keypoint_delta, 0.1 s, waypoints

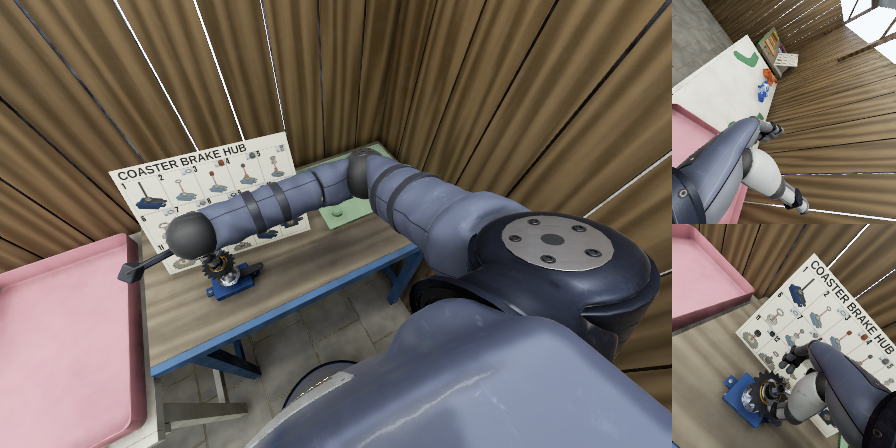R -291 516 277, 0 100 0, -62 1 78, 50, tips 15 14 125, 23 80 125, 6 79 125, -10 41 65, -21 39 59. L -610 180 7, -60 -7 80, 75 -40 53, 96, tips 15 12 123, 21 -106 124, 4 -106 125, -13 -107 122, -28 -104 102. Base. Head -36 55. Camera 1518, 0 82 58, 100 0 0

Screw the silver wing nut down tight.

R471500505507500502489500498t500500500i501500500m500500500r500499501l500500500 L500500500 B500500500 E501500
